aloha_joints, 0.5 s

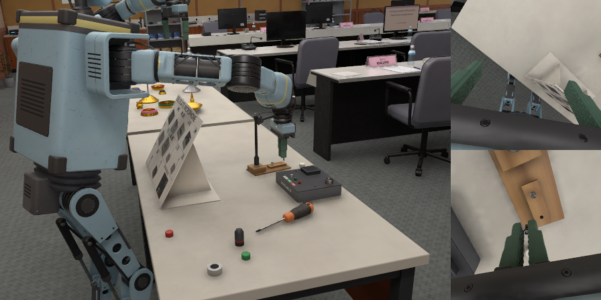R joints 97 47 -110 69 95 -65 -130, 544 -398 60, 1 0 -100, 47 88 0, 8. L joints 121 18 -73 77 -78 114 -116, 482 91 464, 0 0 -100, 0 -100 0, 110. Torso joints 493. Base. Camera -655 -1349 608, 65 68 -33, 71 -70 -4
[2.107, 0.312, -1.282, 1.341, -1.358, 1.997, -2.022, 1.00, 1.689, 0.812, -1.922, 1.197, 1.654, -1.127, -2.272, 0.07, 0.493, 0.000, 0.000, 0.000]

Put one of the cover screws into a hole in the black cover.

[2.110, 0.312, -1.281, 1.340, -1.357, 1.999, -2.023, 1.00, 1.800, 1.096, -1.954, 1.366, 1.647, -1.185, -1.696, 0.00, 0.492, 0.000, 0.000, 0.000]
